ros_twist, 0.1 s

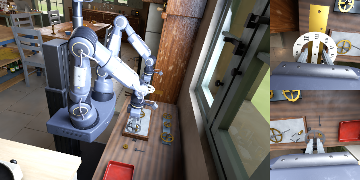R 348 -165 157, 0 1 -100, 1 -100 -1, 12. L 359 248 151, -1 0 -100, 0 -100 0, 48. Base. Camera 404 -833 750, -10 86 -50, 98 18 12

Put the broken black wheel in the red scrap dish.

right_twist: {linear: {x: -0.015, y: -0.233, z: -0.065}, angular: {x: 0.00, y: 0.00, z: 0.00}}
right_gripper: {position: 0.000}
left_twist: {linear: {x: 0.000, y: 0.000, z: 0.000}, angular: {x: 0.00, y: 0.00, z: 0.00}}
left_gripper: {position: 0.038}
cmd_vel: {linear: {x: 0.000, y: 0.000}, angular: {z: 0.00}}
